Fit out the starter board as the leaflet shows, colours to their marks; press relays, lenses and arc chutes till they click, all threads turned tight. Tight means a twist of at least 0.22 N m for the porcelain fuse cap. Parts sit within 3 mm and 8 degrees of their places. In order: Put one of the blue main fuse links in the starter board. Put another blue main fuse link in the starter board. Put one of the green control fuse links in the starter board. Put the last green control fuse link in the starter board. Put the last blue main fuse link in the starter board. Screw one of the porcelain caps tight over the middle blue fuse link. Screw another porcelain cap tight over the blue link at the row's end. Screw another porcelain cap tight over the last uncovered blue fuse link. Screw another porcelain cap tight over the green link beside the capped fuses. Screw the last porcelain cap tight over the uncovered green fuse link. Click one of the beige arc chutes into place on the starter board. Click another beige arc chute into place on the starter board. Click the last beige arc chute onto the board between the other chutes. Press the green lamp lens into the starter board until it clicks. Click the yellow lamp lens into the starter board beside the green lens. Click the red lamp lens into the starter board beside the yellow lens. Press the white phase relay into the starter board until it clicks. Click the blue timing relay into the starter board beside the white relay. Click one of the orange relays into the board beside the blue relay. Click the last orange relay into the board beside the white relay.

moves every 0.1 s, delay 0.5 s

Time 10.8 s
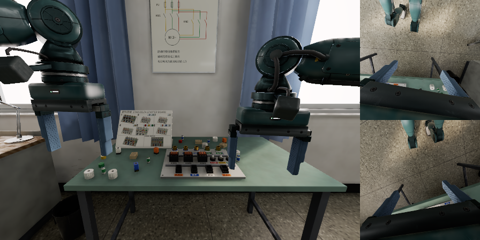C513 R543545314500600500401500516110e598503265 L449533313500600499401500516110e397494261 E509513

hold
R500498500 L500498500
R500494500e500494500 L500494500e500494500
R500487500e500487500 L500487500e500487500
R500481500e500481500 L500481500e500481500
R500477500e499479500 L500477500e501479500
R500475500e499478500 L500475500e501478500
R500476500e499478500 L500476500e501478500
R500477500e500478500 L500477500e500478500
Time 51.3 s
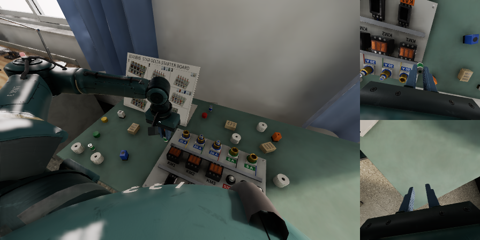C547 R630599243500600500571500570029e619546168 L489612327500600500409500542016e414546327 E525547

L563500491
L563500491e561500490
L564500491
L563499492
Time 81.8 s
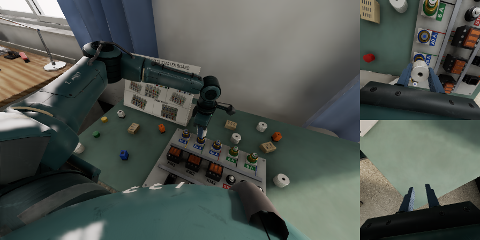C547 R630598243500600500571500570029e619546168 L524618337500600499456499410039e451540336 E525547

hold
hold
L500506500
L499513500
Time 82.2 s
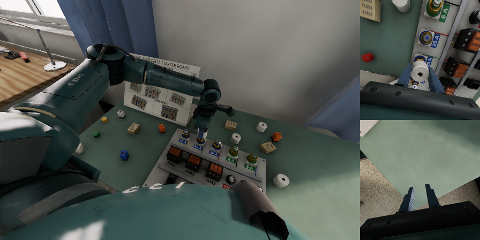C547 R630599243500600500571500570029e619546168 L524620337500600500458500409039e452542336 E525547

L499515500
L500512500
L500510500
L500509500
L500506500
hold
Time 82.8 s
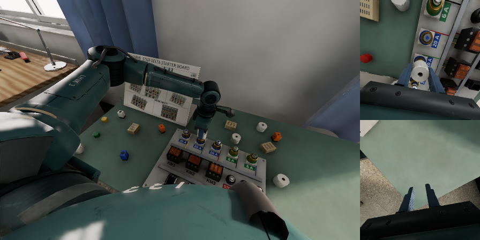C547 R630599243500600500571500570029e619546168 L524623337500600500458500409039e452543336 E525547

hold
L499503500501524500500
L499503500501548500500
L499503500501559500500e499499500
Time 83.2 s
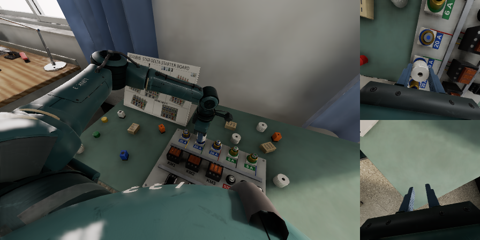C547 R630599243500600500571500570029e619546168 L524627337500600500458500409039e453546336 E525547

L499503500502560500500
L499503500502561500500e500497500
L499503500501561499500
L499503500501560499500e499498500
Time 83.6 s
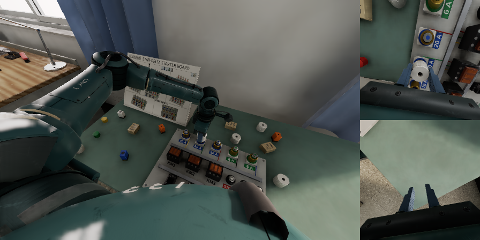C547 R630599243500600500571500570029e619546168 L524627337500600499448500415039e453546336 E525547

L499503500501560499500
L499503500501560499500e499498500
Re500504500 L499503500501561499500
L499503500501561499500e499498500
